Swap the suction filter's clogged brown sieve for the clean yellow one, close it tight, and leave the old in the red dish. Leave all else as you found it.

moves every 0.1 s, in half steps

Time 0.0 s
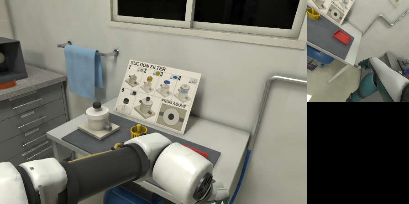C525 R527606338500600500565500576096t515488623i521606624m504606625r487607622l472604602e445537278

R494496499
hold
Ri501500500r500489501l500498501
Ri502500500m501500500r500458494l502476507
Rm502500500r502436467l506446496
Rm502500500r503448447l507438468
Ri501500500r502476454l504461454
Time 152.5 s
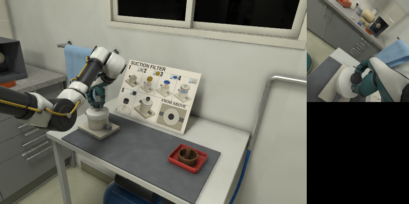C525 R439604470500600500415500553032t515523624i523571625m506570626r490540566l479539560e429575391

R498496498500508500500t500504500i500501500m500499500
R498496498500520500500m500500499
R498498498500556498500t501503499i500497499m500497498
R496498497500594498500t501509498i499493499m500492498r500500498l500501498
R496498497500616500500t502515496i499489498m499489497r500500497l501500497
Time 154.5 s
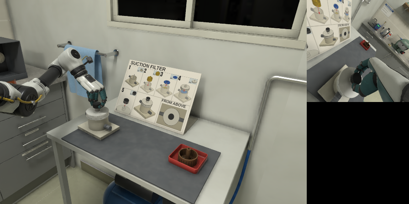C525 R439604470501600500592499461028t514525624i524568625m506568625r490542556l478542551e395570403

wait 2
R498496498t502514497i499494499m500493498
R498496498500498500500t501505499i500498499m500497499
R498496498500492500500t500499500i500501500m500501500
R498496498500482500500t500497500i500503500m500503500
R496496499500446500500t500496500i500505500m500505500
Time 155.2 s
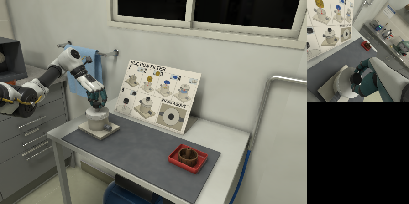C525 R439604470500600500594500467031t514523625i524569625m506569626r490543556l478542551e395571402

R496498497500410502500t500496500i500505500m500506500r500498503l500499501
R497498495500390500500m500504500r500498506l500498505
R497496495500386500500r500498506l500498504
R499496496500384498500r500500503l501499506
R498496498502384498500r500500502
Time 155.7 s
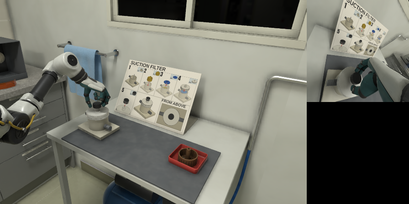C525 R439604469499600499586501550040t514519625i524574625m506575626r490540562l478540555e394586388

R500498498502384500500r500500502l501499504
R498498498500382500500l500500502
R498496498500384500500r500500502
R498496500500384500500r500500502l500500501
R498496500500384502500r500500502
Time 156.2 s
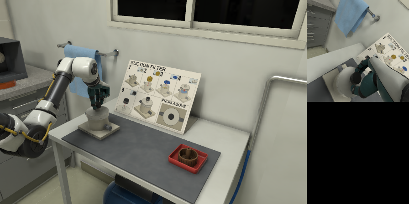C525 R440604469501600500505500600040t514519625i524574625m506575626r490540565l479539559e412590380

R498496498500384502500
R498496498500384502500
R498496498500390502500
R498494498499428504500
hold
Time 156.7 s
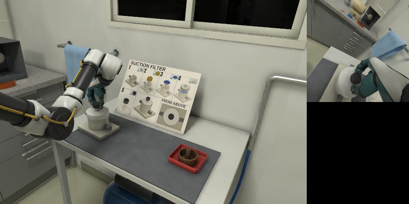C525 R440604470501600500426500567041t514519625i524574625m506575626r490540566l479539560e428579387

R499496496500494502500
hold
hold
Rt501506500i500495500m500494500
R498498500500502500500
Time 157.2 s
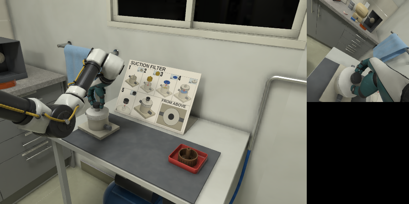C525 R440604469500600500424500565039t515520625i524573625m506574626r490540566l479539560e428578387

R496498499500504500500m500494500
Rt500505500i499500500m500494500
R498496498500508498500t500505500i500501500m500500499
R498496498500520498500t500504499i500498500m500497499
R496498497498554500500t501510497i500494499m500494497r500500498l500500498
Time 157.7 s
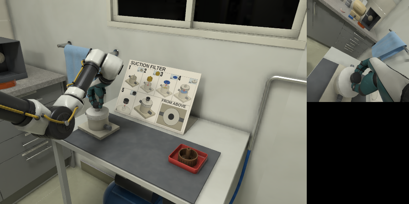C525 R440604470500600500429500570030t515526625i524571625m506570626r490540566l479539560e428580386

R496498497498586500500t502515495i499491498m500490497r500500497l501500497
R496496497500606500500t502516496
R494496497502610498500t502516496i499492498m499491497r500500497l501501497
R494496497500612498500i499492498r500500497
R496496499500610500500l500500498
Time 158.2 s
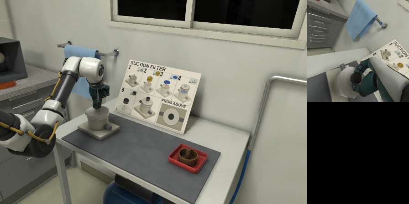C525 R439604469500600500504500600027t514527624i524569625m506568625r490540562l479540556e413590380

R496496499500612500500t503516496m500491497r500500497l500500498
R496496499500608498500
R498494500498594498500t505516495r500501497l500501498
R498494500498580498500
R498494500498570498500
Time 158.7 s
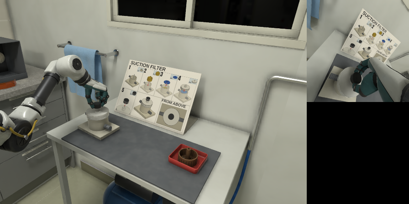C525 R439604469499600500577501563027t512526624i524568625m506568625r490541558l479540553e396588385

R498494500498562498500t507517496r499501498l500501498
R498494498500542498500
R498494498t511517496i498494499
Rr500502499
Rt513518496
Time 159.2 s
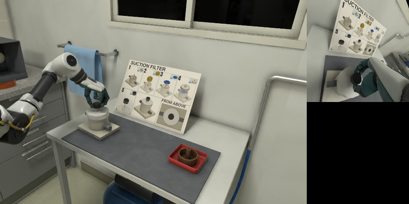C525 R439604470500600500592500539027t510526624i524567625m506568625r490542556l478541551e393585389

hold
hold
R498496500500522500500t513518495i498493498
R498496500500538500500
R498494500500534500500
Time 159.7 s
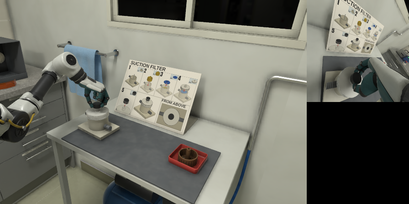C525 R439604469500600500596500528027t511526624i524567625m506568625r490543556l478541551e393584391

hold
hold
hold
R498496498500522500500
R498496500500538500500
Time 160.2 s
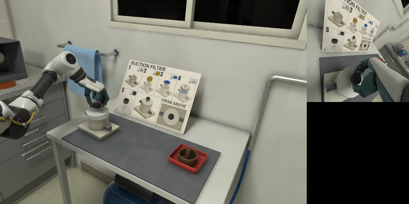C525 R439604470500600500598500521027t511525624i524567625m506568625r490543556l478541551e393582392

R498496500498532500500
R498496498498516500500
hold
hold
Rt507514497i498496499m499493498
R497494495500500500500t502505499i499499499m500497499
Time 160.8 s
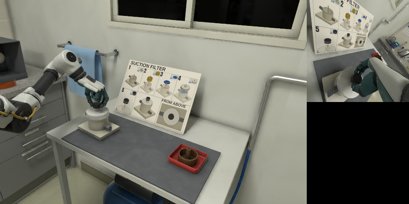C525 R439604470500600500600500505027t516525624i524566625m506568625r490543556l478541551e393580395

R497494495500498500500t500499500i500501500m500501500
R497490495t500497500i500503500m500503500
R497474495t500495500i500505500m500505500
R497456495500496500500t500490500i500512501m500510500r500498504l500500503
R496446497500484500500t500490500i500511501l500499503
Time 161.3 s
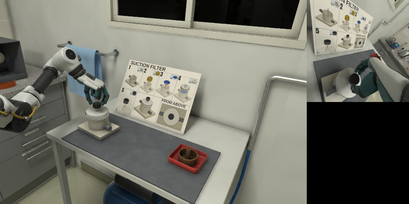C525 R439600469500600500600500507039t515519624i524573625m506574626r490543556l478541551e393579395

R497446495500472500500t500494500i500507500m500505500r500498507l501498506
R493444493500464500500i499501500r500500504l500499504
R489444488500460500500t500501500r500500503l500500503
R488444484500458500500r500500502l500500502
R487446480500458500500r500500502
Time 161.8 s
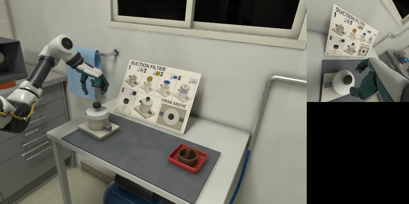C525 R438587468500600500593500536050t515514624i523579626m506579626r490541563l478540557e392580395

R485448476500462500500r500500502
R485452478500464498500r500500502l501500501
R488460482500470498500
R491470489500478500500r500499501
R495482493l500499501
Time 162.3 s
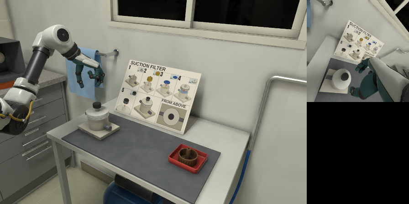C525 R435577463500600500580500560050t515514624i523579626m506579626r490541566l479540559e392580394

R496490497
hold
hold
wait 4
R499496496
hold
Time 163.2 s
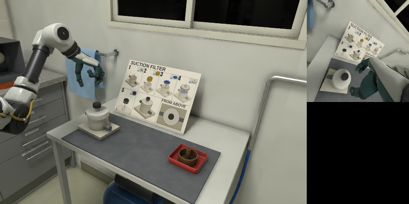C525 R435576463500600500579500561050t515514624i523579626m506579626r490540566l479539560e392580394

hold
hold
hold
R496498499
hold
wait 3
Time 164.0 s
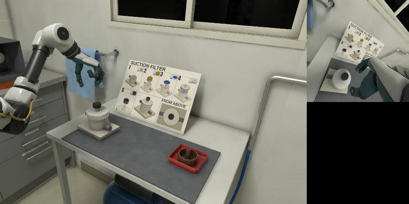C525 R435576463500600500579500561050t515514624i523579626m506579626r490540566l479539560e392580394

hold
hold
hold
hold
hold
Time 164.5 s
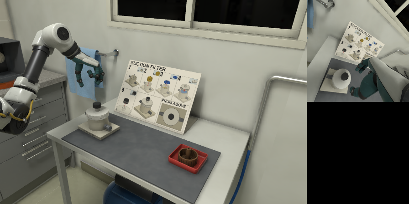C525 R435576463500600500579500561050t515514624i523579626m506579626r490540566l479539560e392580394

done
